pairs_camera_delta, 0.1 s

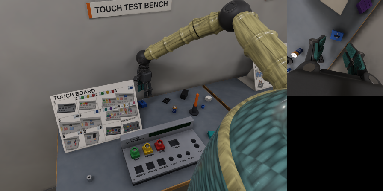R 5 -28 1161, 2 80 60, -55 -49 68, 63. Base. Camera 799, -1 -79 -61

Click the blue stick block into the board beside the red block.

position x=-12 y=+16 z=+5 rotation rx=+0.5 ry=-0.3 rz=+0.0 | base forward=+0 left=+0 turn_left=+0.0
